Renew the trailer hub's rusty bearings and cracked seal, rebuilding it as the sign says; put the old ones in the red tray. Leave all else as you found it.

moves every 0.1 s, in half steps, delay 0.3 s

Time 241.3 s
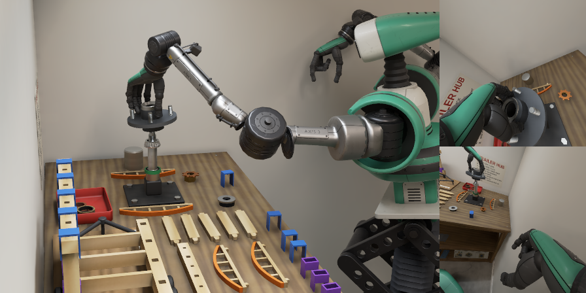C518 R583602755496597475401500514036t515511625i515582626m507544574r490540566l478539559e684594777 L455606663501600501556500417046t517481624i524420626m503421625r487428622l473416609e525602603

L506502500499500507500
L507516501496500513500e506514473
L508526500495500514500
L507520498497500511500l499503501
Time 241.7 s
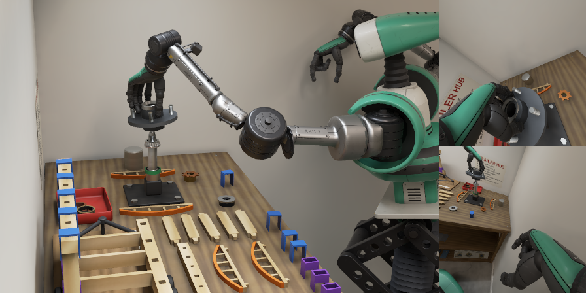C518 R583602755496597475401500514036t515511625i515582626m507544574r490540566l478539559e684594777 L455606663501600501556500417046t517481624i524420626m503421625r487428622l473416609e525602602

L507516498499500507500
L506512500
L506512500
L506512500
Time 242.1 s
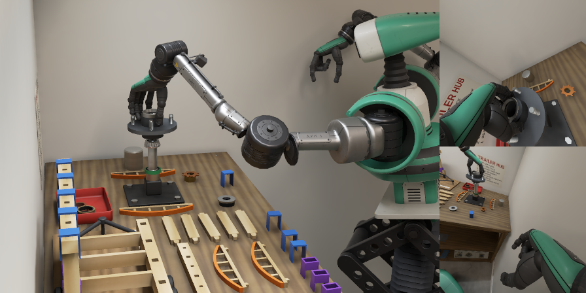C518 R583602755496597475401500514036t515511625i515582626m507544574r490540566l478539559e684594777 L455612663493600498556502417046t517481624i524420626m503421625r487428622l473417609e526607597

L504512498
L506508500
L506500500
hold
